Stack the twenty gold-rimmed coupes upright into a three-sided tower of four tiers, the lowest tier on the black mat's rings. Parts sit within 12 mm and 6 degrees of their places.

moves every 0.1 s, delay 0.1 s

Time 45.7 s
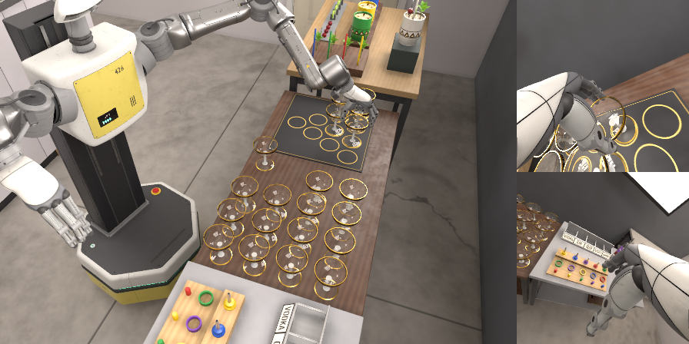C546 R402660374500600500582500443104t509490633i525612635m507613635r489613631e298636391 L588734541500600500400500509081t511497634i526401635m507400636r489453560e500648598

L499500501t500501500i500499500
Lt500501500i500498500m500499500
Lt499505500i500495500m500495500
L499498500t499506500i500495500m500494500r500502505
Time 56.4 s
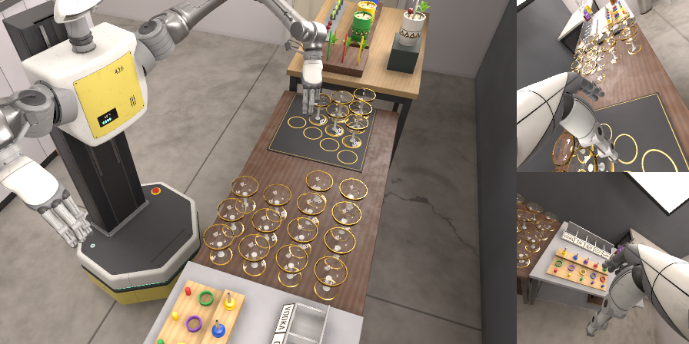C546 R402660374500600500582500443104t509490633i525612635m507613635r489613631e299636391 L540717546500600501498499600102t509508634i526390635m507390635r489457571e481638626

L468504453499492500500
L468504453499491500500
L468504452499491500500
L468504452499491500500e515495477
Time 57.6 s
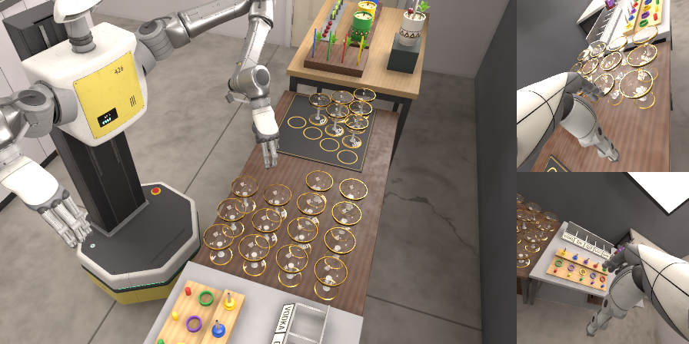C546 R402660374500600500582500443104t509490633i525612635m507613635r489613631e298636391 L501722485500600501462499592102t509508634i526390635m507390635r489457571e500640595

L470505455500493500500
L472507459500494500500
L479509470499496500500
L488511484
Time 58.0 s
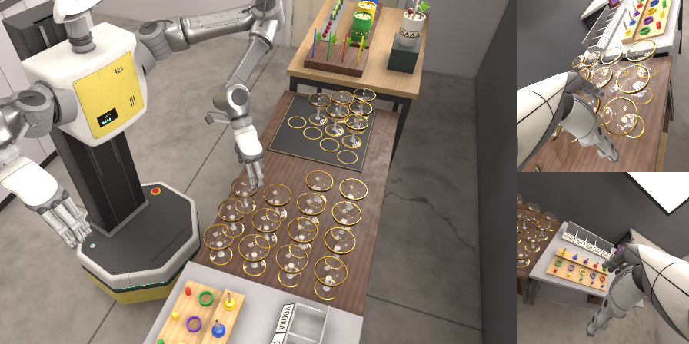C546 R402660374500600500582500443104t509490633i525612635m507613635r489613631e298636391 L489725466500600501454499589102t509508634i526390635m507390635r489457571e506645571

L496508496
L499503501e500500497
Le499497497
hold
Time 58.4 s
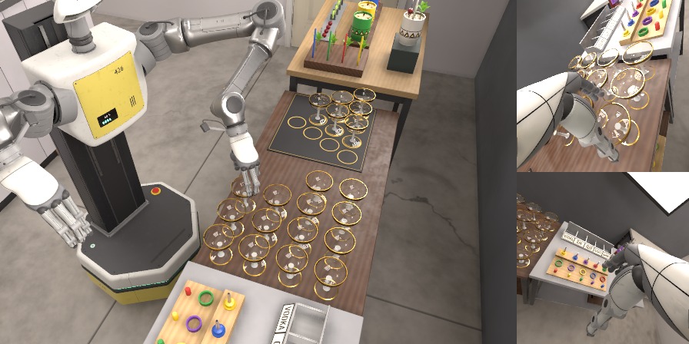C546 R402660374500600500582500443104t509490633i525612635m507613635r489613631e298636391 L487728463500600500453500588102t509508634i526390635m507390635r489457571e507648565

L500499501
hold
R500499502 L501499502
hold
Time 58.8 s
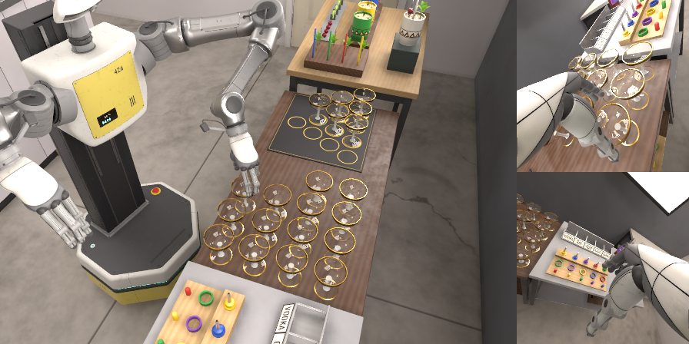C546 R402660374500600500582500443104t509490633i525612635m507613635r489613631e298635392 L487728463500600500453500588102t509508634i526390635m507390635r489457571e506648565

L501500502
hold
L500499502
hold
L500501501
L500507501
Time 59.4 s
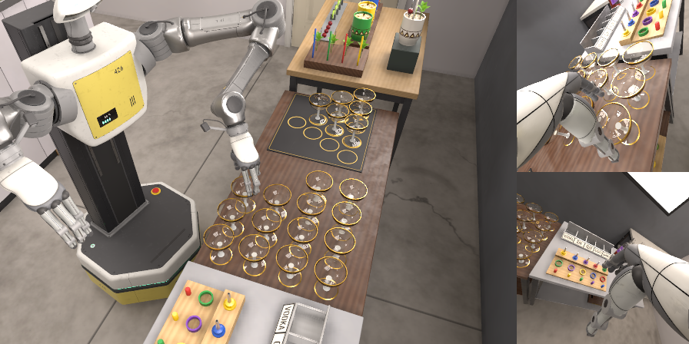C546 R402660374500600500582500443104t509490633i525612635m507613635r489613631e298635391 L487728464500600500453500588102t509508634i526390635m507390635r489457571e506648565

L499513501t500498500i500503500m500502500
L499515501t501494500i500507500m500506500
L499514501t501491500i500509500m500509500
L500509502t502490500i500510500m500511500
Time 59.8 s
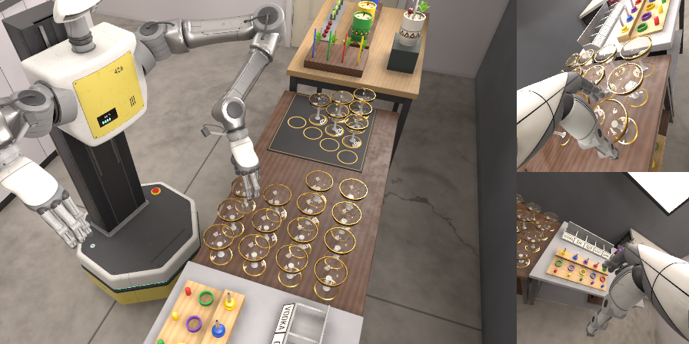C546 R402660374500600500582500443104t509490633i525612635m507613635r489613631e298635391 L487733463500600500453500588093t510504634i526396636m507394635r489457571e507652564

L500505502t502490500i500510500m500511500
Lt500499500i500505500m500505500
Lt500496500i499500500m500501500
L499500501500499500500t500490501i499502501m500502500r500500498
Lt501484501i499504501m500504500r500500497
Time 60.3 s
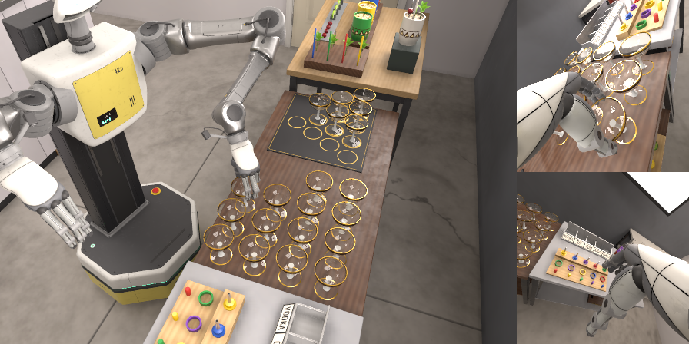C546 R402660374501600500582500443104t509490633i525612635m507613635r489613631e298635391 L487735464500600500453500588081t510499634i526402635m507401635r489457571e507654564

Lt500486501i500506501m500505500r500500497
L500497501t500486500i500507500m500507499r500500497
L500491501499501500500t500487500r500500497
L501482502t500487500r500500497
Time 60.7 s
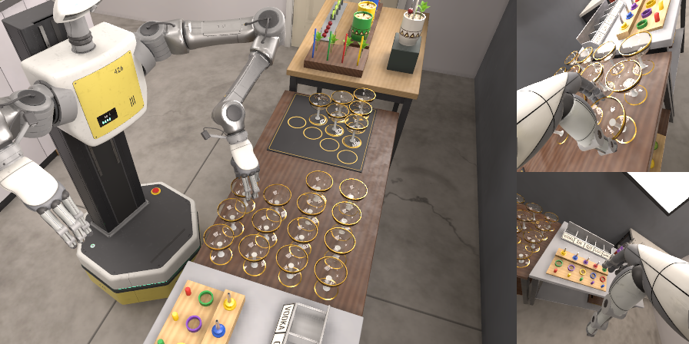C546 R402660374500600500582500443104t509490633i525612635m507613635r489613631e298636391 L487735464500600500452500588079t511496634i526402636m507401635r489457568e507654564

L503474505t500487500r500500497
L509473513t500486500r500499497e495477516
L518483527t500486500m500506500r500499497e494482530
L526493539t500486500r500499497
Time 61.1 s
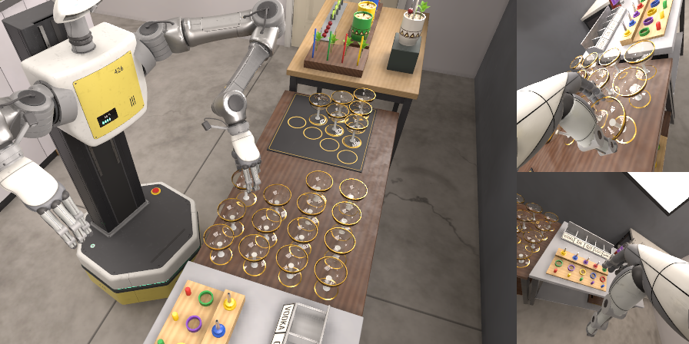C546 R402660374500600500582500443104t509490633i525612635m507613635r489613631e298636391 L489727466500600500453500588079t511497634i526402636m507401635r489456564e506648569

L532499545t500487500r500499498
L533501547t500487500
L533502548t500487500r500498499
L533501547t500487500e483492544
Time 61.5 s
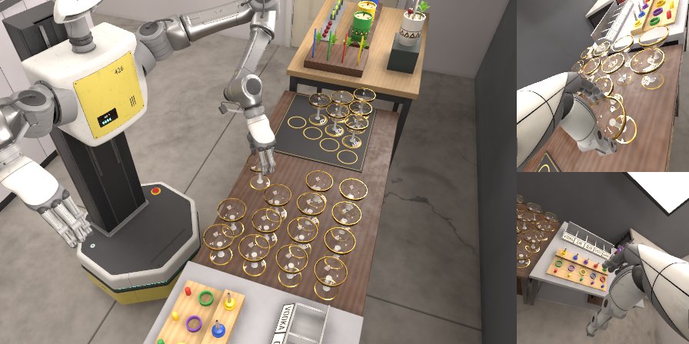C546 R402660374501600500582500443104t509490633i525612635m507613635r489613631e298636391 L501725483500600499453501588079t511497634i526402636m507401635r489455561e502645590

L533501547t500487500
L532501547t500487500
L533501547t500487500
L533501547t500487500
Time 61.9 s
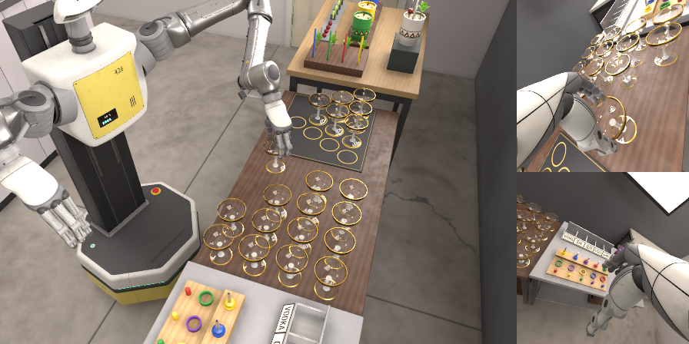C546 R402660374501600500582500443104t509490633i525612635m507613635r489613631e298636391 L515726503500600499453501588079t511497634i526402636m507401635r489453560e494643608

L533500547t500487500
L532501547t500487500e483492521
L532501547t500487500e485492517
L533501547t499487500e488494513
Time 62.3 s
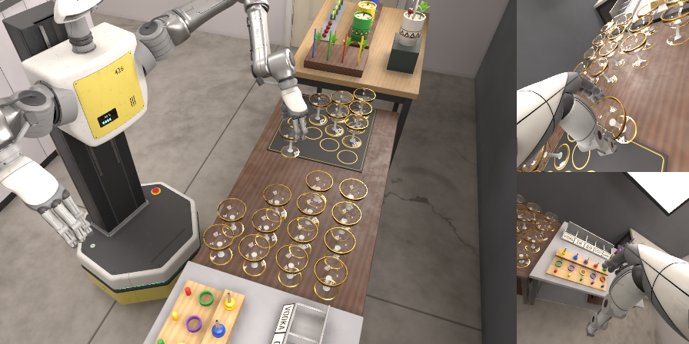C546 R402660374500600500582500443104t509490633i525612635m507613635r489613631e299636391 L529727523500600499453501588079t511497634i526402636m507401635r489453560e486640620

L533501547t499487500
L532500546t499487500
L530500544t499487500
L526501538t499487500
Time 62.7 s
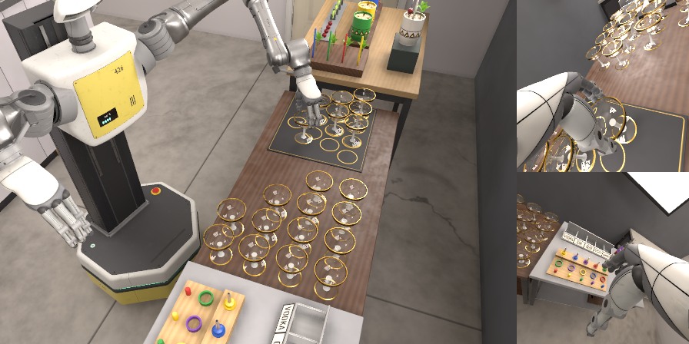C546 R402660374500600500582500443104t509490633i525612635m507613635r489613631e298636391 L543728543500600499453501588079t511497634i526402636m507401635r489453560e481639626

L517503526t499487500
L509503514t499487500
L503502506t499487500
Lt499487500
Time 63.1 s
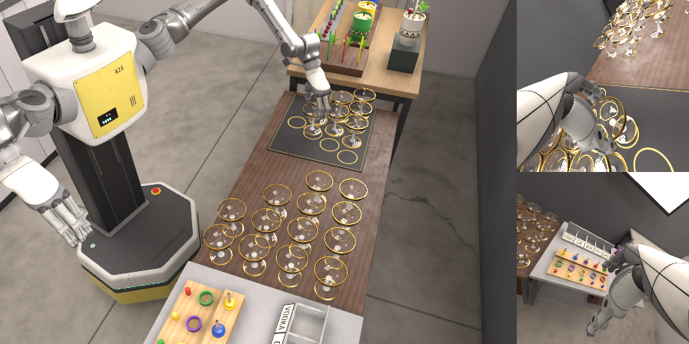C546 R402660374500600500582500443104t509490633i525612635m507613635r489613631e298636391 L551729554500600499453501588079t511497634i526402636m507401635r489453560e480640628

L499499500t499487500
Lt499487500
Lt499487500
Lt499487500
L498498499t499487500
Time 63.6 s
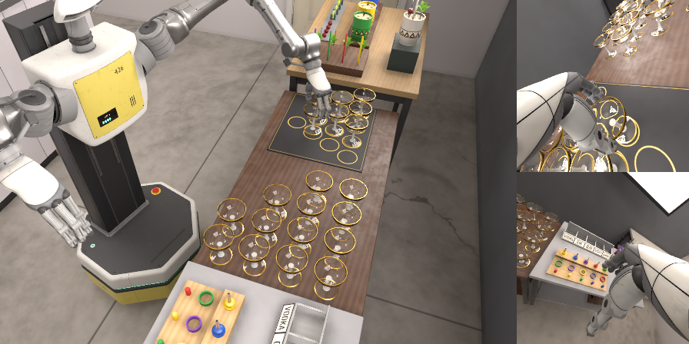C546 R402660374500600500582500443104t509490633i525612635m507613635r489613631e298636391 L551730555500600500453500588079t511497634i526402636m507401635r489453560e480640627

Lt499487500
L498499500t499487500
Lt499487500
Lt499487500m500507500
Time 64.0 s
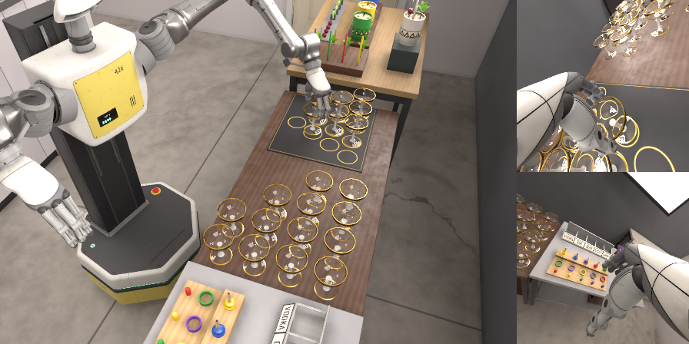C546 R402660374500600500582500443104t509490633i525612635m507613635r489613631e298636391 L551730555500600500453500588079t511497634i526402636m507401635r489453560e480640627

Lt499487500
L499502500t499487500
L500506501t499487500
L500508501501500500500t499487500
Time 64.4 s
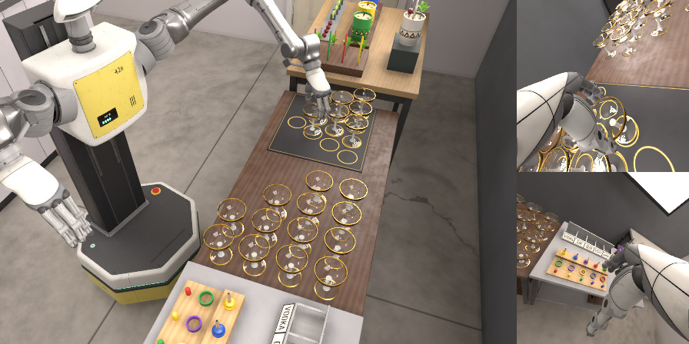C546 R402660374500600500582500443104t509490633i525612635m507613635r489613631e298636391 L551731555500600500453500588079t511497634i526402636m507401635r489453560e480640627

L500508500t499489500i499506500m500506499
L499506500t500495500i500502500m500502500
L499504500t500501500i500499500m500499500
hold
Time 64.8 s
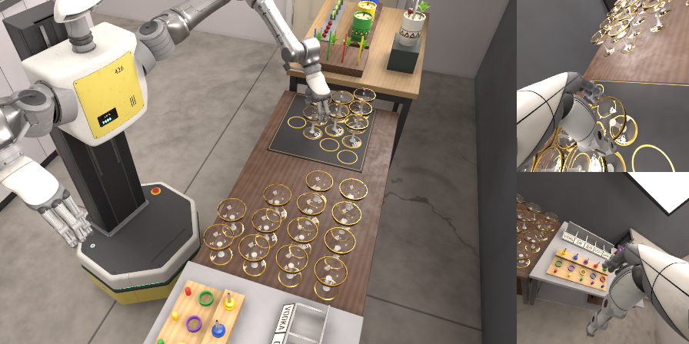C546 R402660374500600500582500443104t509490633i525612635m507613635r489613631e298636391 L551734555500600500453499588080t511497634i526402635m507401635r489453560e481641626

Li500499500m500499500
Lt500500501i500499500m500499500
Lt500502500i500497500m500497500
Lt499506500i500494500m500494500r500501502
L499496501r500501505
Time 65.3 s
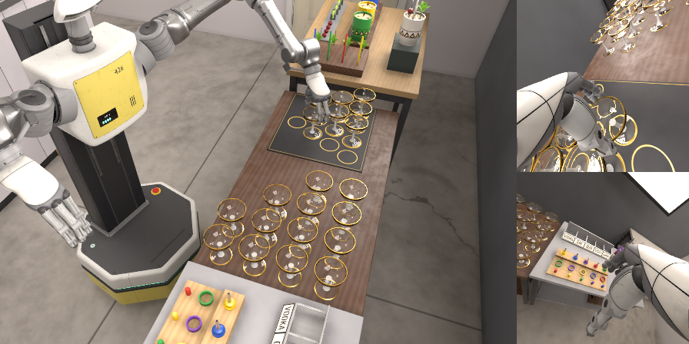C546 R402660374500600500582500443104t509490633i525612635m507613635r489613631e299636391 L551735555500600500453500588085t510500634i526399635m507398635r489453560e482641626

L499489501499500499500r500501506
L499481498i500498500r500501506
L498472492500499500500t500503500i500495500m500496500r500501505
L498469480500498500500r500502504e500491496
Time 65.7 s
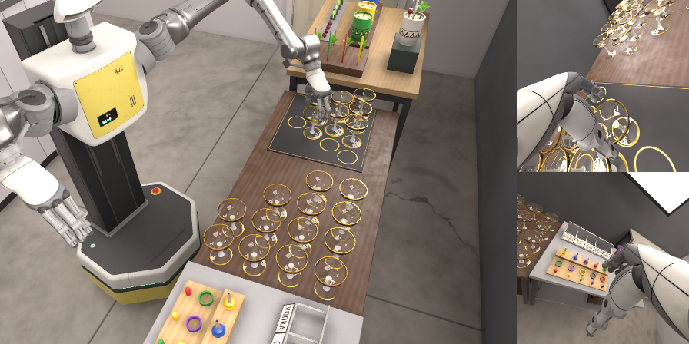C546 R402660374500600500582500443104t509490633i525612635m507613635r489613631e298636391 L551729554501600500453501588095t510505634i526394635m507394635r489455567e480640627

L497476464500497500500r500501503e509490485
L495486451500497500500e517492476
L494495445500496500500r500500501e521494470
L494500444500495500500
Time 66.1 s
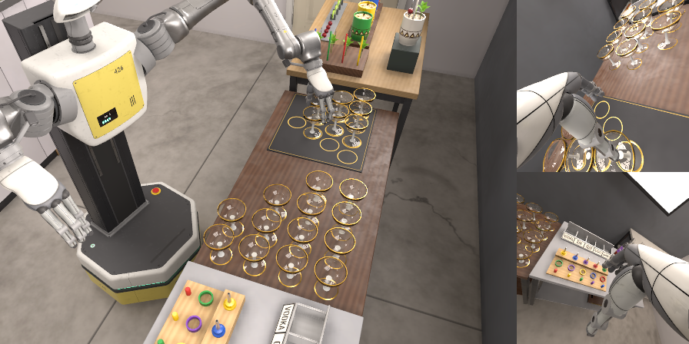C546 R402660374500600500582500443104t509490633i525612635m507613635r489613631e299636391 L550721538500600500449500586102t509508634i526390635m507390635r489456571e483637622

L494502444499495500500
L494502444499495500500
L494502444499494499500
L495502444499494499500
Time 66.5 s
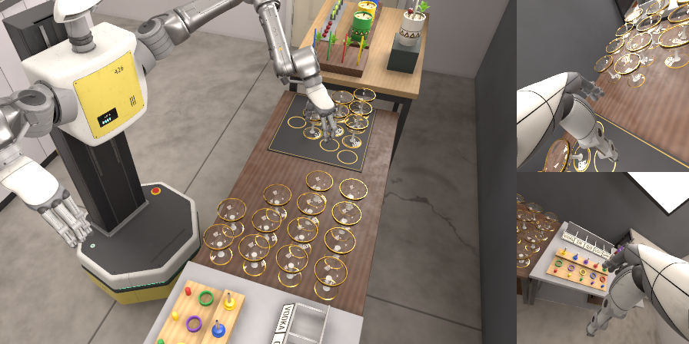C546 R402660374500600500582500443104t509490633i525612635m507613635r489613631e298636391 L548722514500600500443500582102t509508634i526390635m507390635r489456571e492636608

L495503444499494500500e519505454
L495503444499495500500
L495502444500495499500
L495503446500495499500
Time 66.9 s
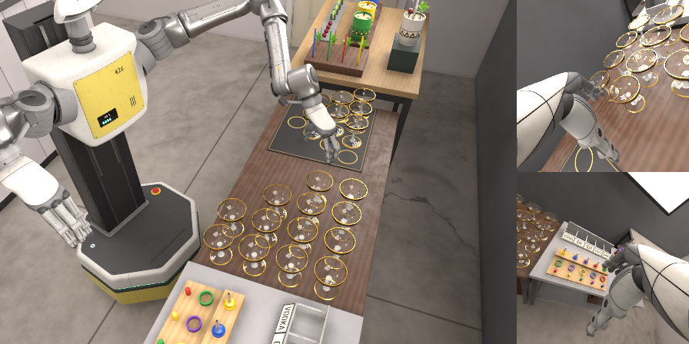C546 R402660374500600500582500443104t509490633i525612635m507613635r489613631e298636391 L547723490500600500436500577102t509508634i526390635m507390635r489456571e501638589

L495505448499496499500
L496507457499497499500
L497510473e504509471
L498510489
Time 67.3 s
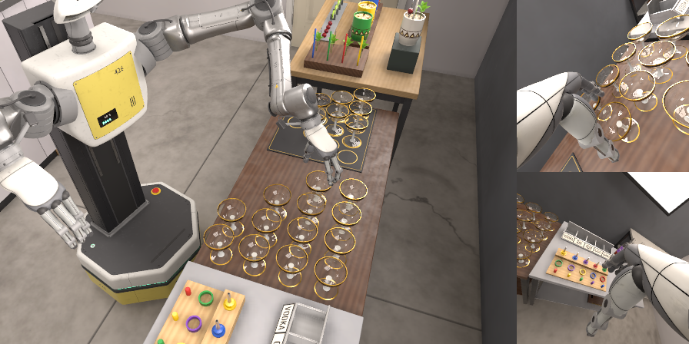C546 R402660374500600500582500443104t509490633i525612635m507613635r489613631e298636391 L545726469501600500432500573102t509508634i526390635m507390635r489456571e505643571

L499505498499500500500
hold
hold
hold
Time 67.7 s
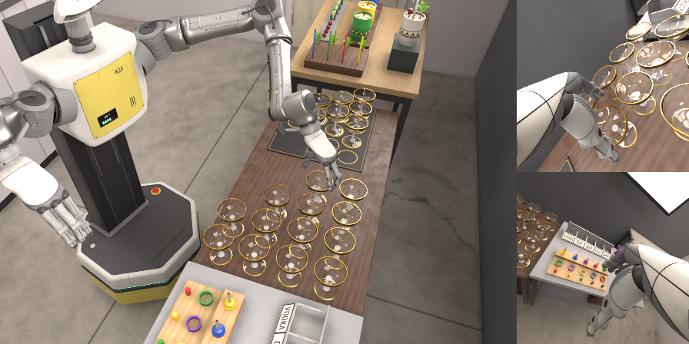C546 R402660374500600500582500443104t509490633i525612635m507613635r489613631e298636392 L545728467500600500432501573102t509508634i526390635m507390635r489456571e506644567

hold
hold
L500499502
hold
L500499502
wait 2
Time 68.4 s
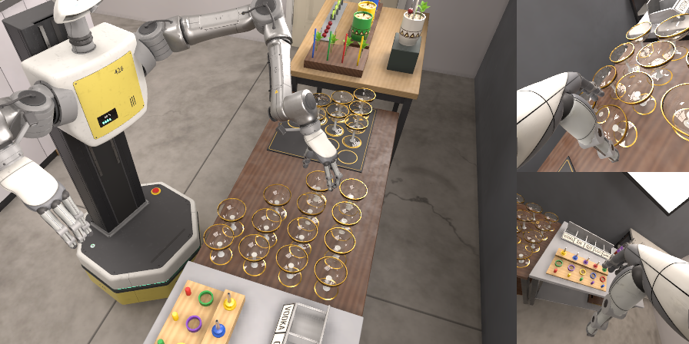C546 R402660374500600500582500443104t509490633i525612635m507613635r489613631e298636392 L545728468500600500432501573102t509508634i526390635m507390635r489456571e506644567

L500506501
L500512501500499500500t500498500i499502500m499502500
L500515501t501494500i499505500m499505500
L500515501t501491500i500508500m500508500
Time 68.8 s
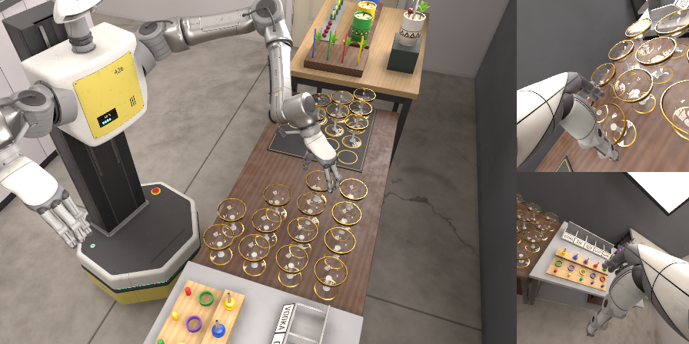C546 R402660374500600500582500443104t509490633i525612635m507613635r489613631e298636392 L545731468500600500431500573099t509507634i526391636m507391635r489456571e506646567

L500511501t502490500i500510500m500510500
L499506501t502490500i500510500m500511500
L499502501500500500500t500500501i500504500m500505500
Lt500502500i500504500m500499500
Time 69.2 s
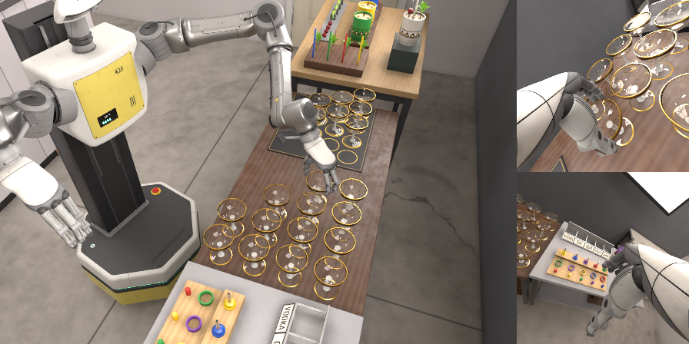C546 R402660374500600500582500443104t509490633i525612635m507613635r489613631e298636392 L545735468500600500431500573080t511498634i525403636m507400635r489456571e507650566

Lt500495500i500501500m500501500
Lt501488500i500503500m500504500r500500498
L500498502t501484500i500505500m500507500r500500497
L499493504t500485500i500506500m500508499r500500497
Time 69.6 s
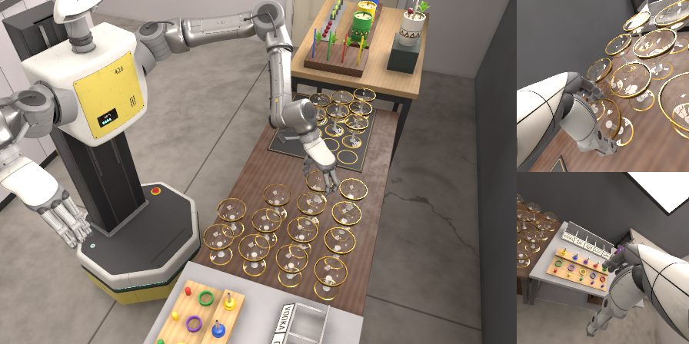C546 R402660374500600500582500443104t509490633i525612635m507613635r489613631e298636391 L545736468500600500431500573079t511497634i526404635m507400635r489456570e507650566

L499486508t500486500i499507500r500500497
L498479522500498501500t500486500m500509499r500500497
L498477538500495501500t500486500m500508500r500500497e494482531
L500481550500492500500t500486500r500500497e492485540
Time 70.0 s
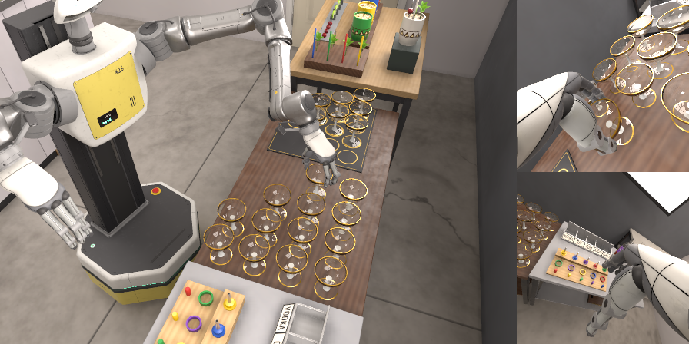C546 R402660374500600500582500443104t509490633i525612635m507613635r489613631e298636392 L545730474500600500430500571077t511496634i526405635m507400635r489456566e506646571

L503488555500490500500t500486500r500499497e491491543
L507493556500488500500t500486500r500499497e490495542
L510496557501488501500t500486500r500499497
L514499556501488501500t500486500r500499498
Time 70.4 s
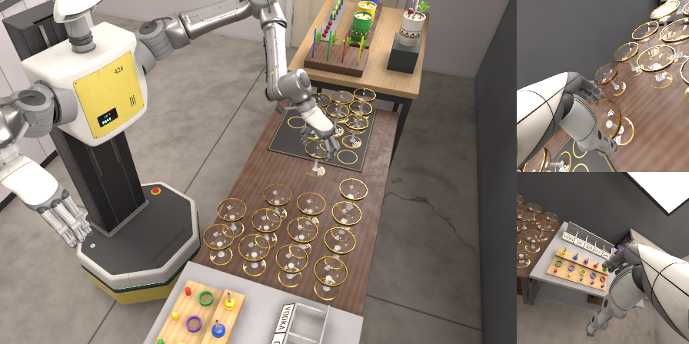C546 R402660374501600500582500443104t509490633i525612635m507613635r489613631e298635392 L546725496500600499420501560077t511496634i526404635m507400635r489455563e502642589

L518501554500487500500t500486500
L522502552500488500500t500486500r500498499
L525502550501489500500t500486500e490499521
L527504547501490500500t500486500e492499515
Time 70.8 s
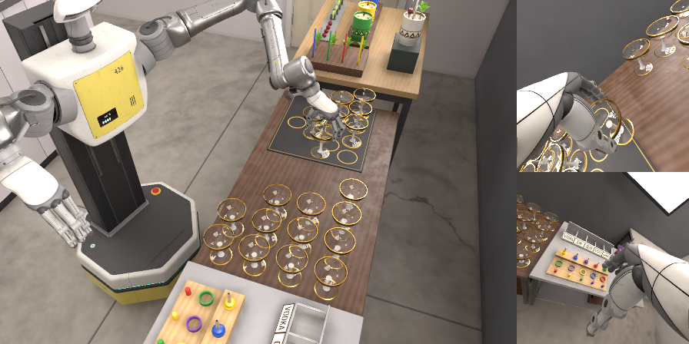C546 R402660374500600500582500443104t509490633i525612635m507613635r489613631e298636391 L555726519500600499411500545077t511496634i526404635m507400635r489454561e496642605

L527505541500491500500t500486500
L520507529500494500500t499486500
L512506517t499486500
L505503507501499499500t499486500i500506500
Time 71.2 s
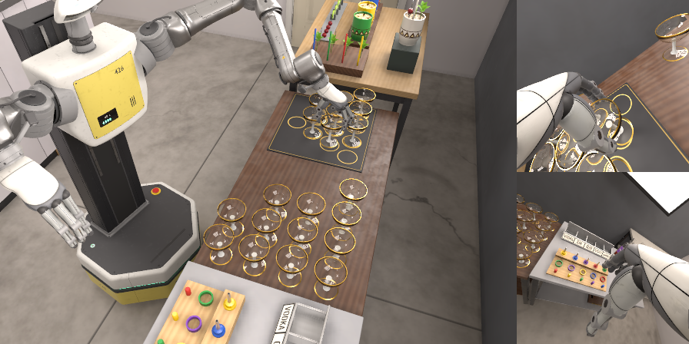C546 R402660374500600500582500443104t509490633i525612635m507613635r489613631e298636391 L564729534499600499406499535077t511496634i526404635m507400635r489453560e493643611

Lt499486500
L499499500t499486500
Lt499486500
Lt499486500
Lt499486500
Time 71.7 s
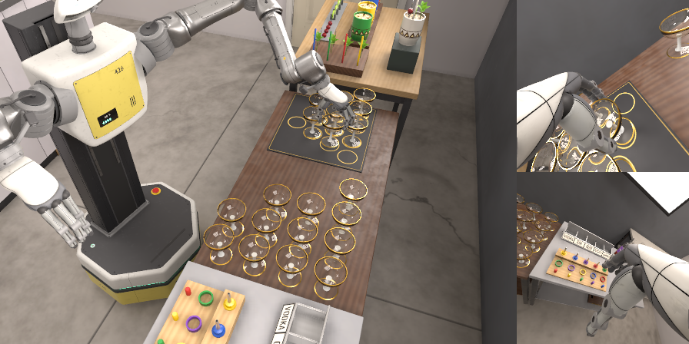C546 R402660374500600500582500443104t509490633i525612635m507613635r489613631e298636391 L565730535500600500406500534077t511496634i526405635m507400635r489453560e493644611

Lt499486500
L498498499t499486500
Lt499486500
L499499500t499486500
Lt499486500
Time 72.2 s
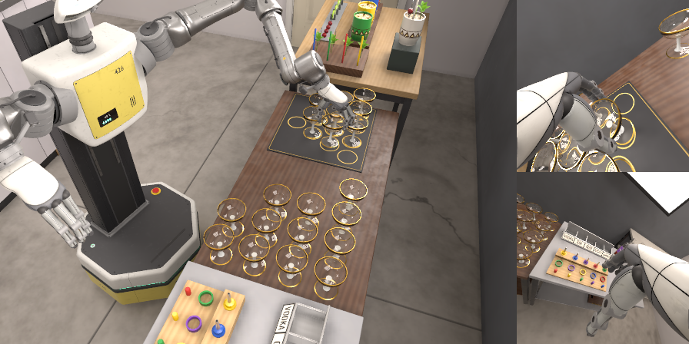C546 R402660374500600500582500443104t509490633i525612635m507613635r489613631e298636391 L565730534500600500406500534077t511496634i526405635m507400635r489453560e493644611

Lt499486500
L499501500t499486500
L499506500501500499500t499486500
L499509501502500499500t499486500
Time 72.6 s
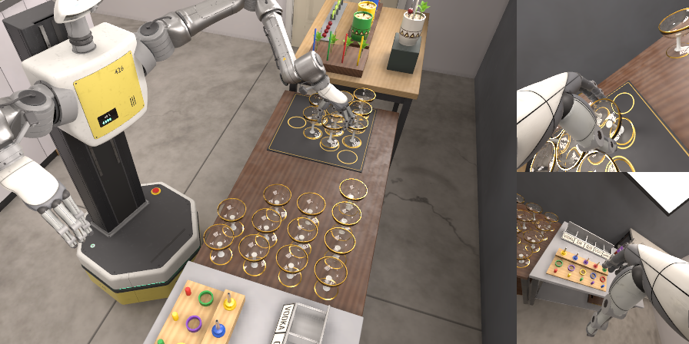C546 R402660374500600500582500443104t509490633i525612635m507613635r489613631e298636391 L565730534500600500406500534077t511496634i526405635m507400635r489453560e493644611

L499509501502500499500t499486500
L499507501t499493500i500503500m500504500
L499505501t500501500i500501500m500501500
L500502501i500499500m500499500
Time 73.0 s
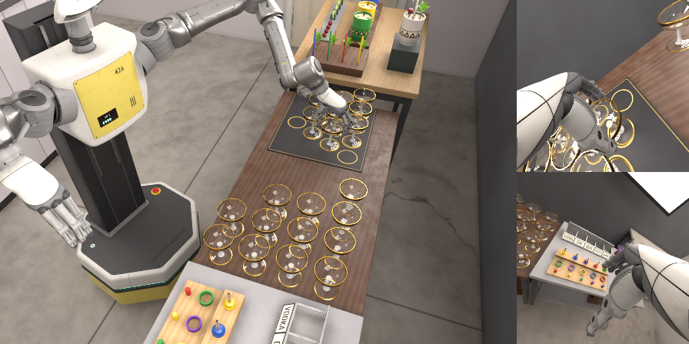C546 R402660374500600500582500443104t509490633i525612635m507613635r489613631e298636391 L565734534501600503406500534078t511496634i526404635m507400635r489453560e495646609

hold
Lt500499500i500498500m500498500
Lt500501500i500498500m500498500
Lt499504500i500495500m500495500
Lt499507500i500491500m500493500r500502505
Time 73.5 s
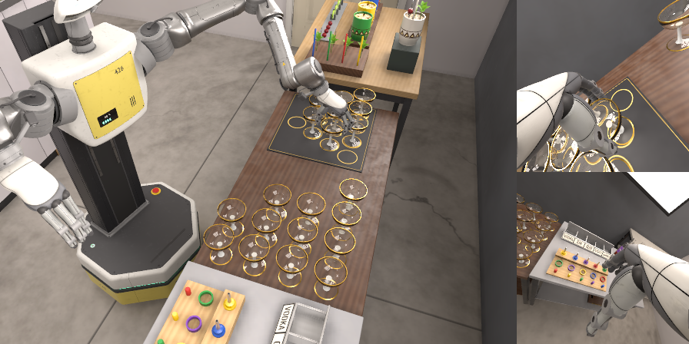C546 R402660374500600500582500443104t509490633i525612635m507613635r489613631e298636391 L565735534501600503406500534083t511499634i526402635m507398635r489453560e495646609

L499499500m500496500
L498498498499500500500t500502500i499496500r500501506
L497497493498500501500i499499500m500501500r500501506
L495494485498501501500t500502500i499497500m500498500r500501505
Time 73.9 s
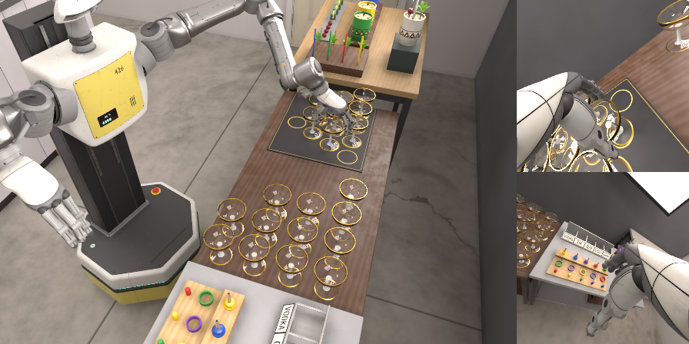C546 R402660374500600500582500443104t509490633i525612635m507613635r489613631e298636391 L565735534501600502406500534095t510505634i526394635m507393635r489455566e495646609

L492492472498502500500t499503500i500496500r500501504e507496484
L490490461499503500500r500501502
L491489454500503500500
L493489451500504500500
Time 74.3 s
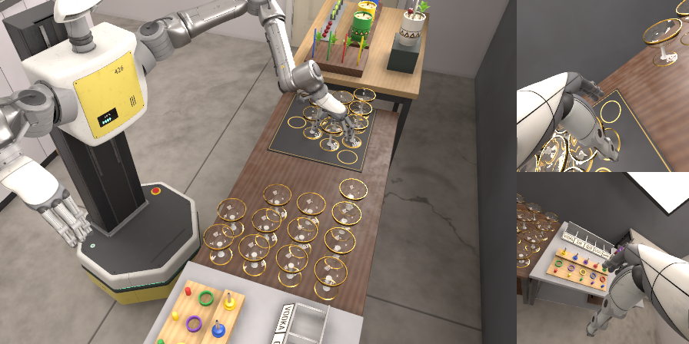C546 R402660374500600500582500443104t509490633i525612635m507613635r489613631e298636391 L562732521500600500407500537101t509508634i526390635m507391635r489456571e497645604

L496490450500504500500
L499490450500505500500e512498457
L501490450500505500500e510497456
L504490450500505499500e508498455
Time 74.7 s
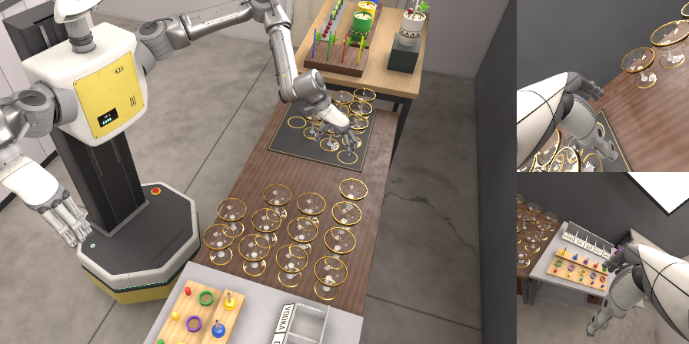C546 R402660374500600500582500443104t509490633i525612635m507613635r489613631e298636391 L561728499500600500410500543101t509508634i526390635m507391635r489457571e503644589

L507491450499504499500
L510492451499504500500
L513494452500504500500
L515496454500504499500
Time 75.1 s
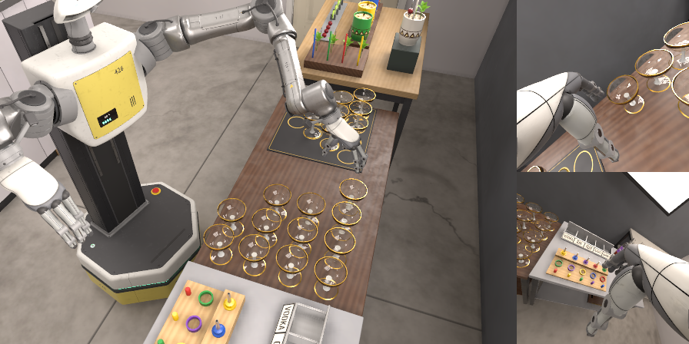C546 R402660374500600500582500443104t509490633i525612635m507613635r489613631e298636391 L565725478499600500413499549101t509508634i526390635m507391635r489457571e505644570

L516501457499503499500
L514505466499503499500e498515457
L510509480
L505509492
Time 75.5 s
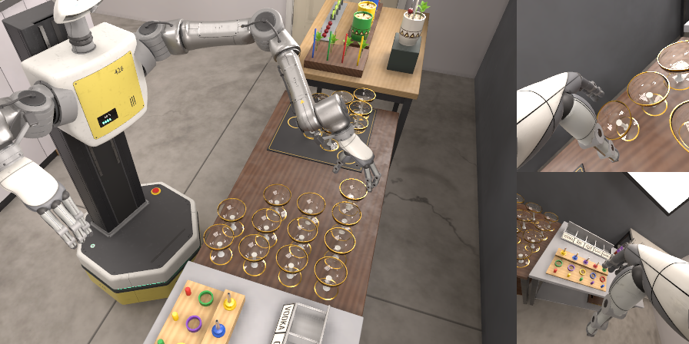C546 R402660374500600500582500443104t509490633i525612635m507613635r489613631e298636392 L571726461499600500415499553101t509508634i526390635m507391635r489457571e506649550

L502506499
hold
hold
hold
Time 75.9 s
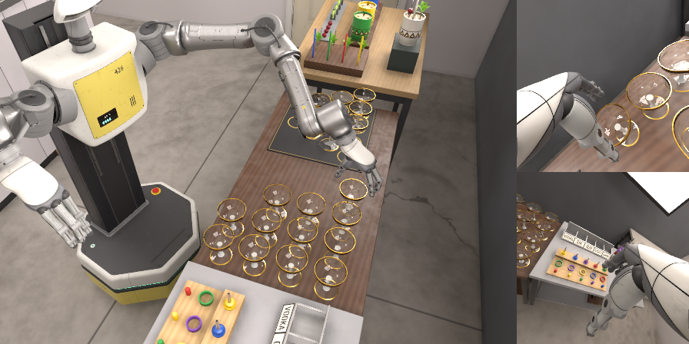C546 R402660374500600500582500443104t509490633i525612635m507613635r489613631e298635392 L572728459500600500415500553101t509508634i526390635m507391635r489457571e505651547

hold
hold
L500499503
hold
hold
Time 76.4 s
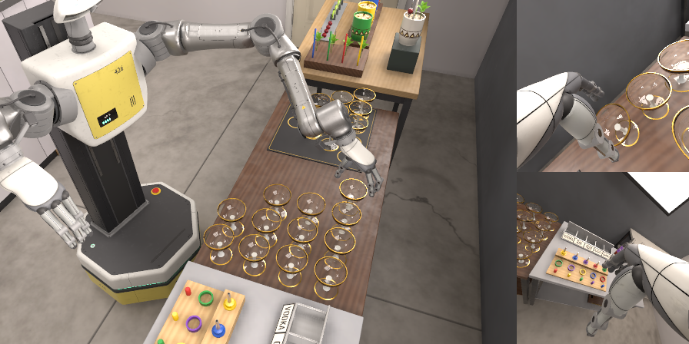C546 R402660374500600500582500443104t509490633i525612635m507613635r489613631e298635392 L572728460500600500415500553101t509508634i526390635m507391635r489457571e505651547

hold
L500505502
L500512502t500498500i500502500m500502500
L499515502t501494500i500506500m500505500
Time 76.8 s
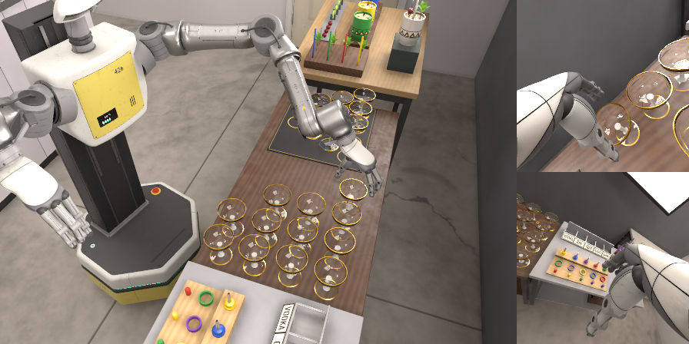C546 R402660374501600500582500443104t509490633i525612635m507613635r489613631e298635392 L572730460500600500415500553101t509508634i526390635m507391635r489457571e505652547

L499515502t501491500i500509500m500508500
L499511502t502490500i500510500m500510500
L500506501t502490500i500510500m500511500
Lt500497500i500501500m500501500
